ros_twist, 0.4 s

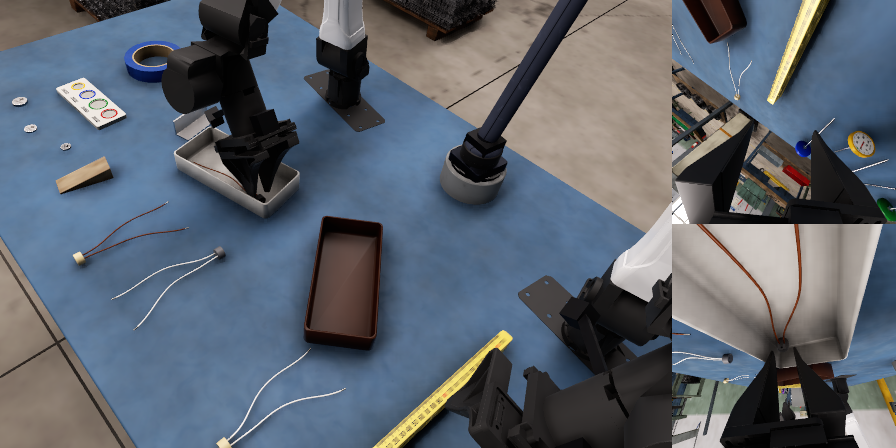R 330 -130 852, -5 57 -82, -98 -19 -8, 25. L 324 324 934, 52 -24 -82, -28 86 -43, 75. Camera 550 360 1398, -40 -52 -76, -84 54 7

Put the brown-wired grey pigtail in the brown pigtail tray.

right_twist: {linear: {x: -0.009, y: 0.004, z: -0.033}, angular: {x: -0.01, y: 0.03, z: 0.00}}
right_gripper: {position: 0.025}
left_twist: {linear: {x: 0.000, y: 0.000, z: 0.000}, angular: {x: 0.00, y: 0.00, z: 0.00}}
left_gripper: {position: 0.075}
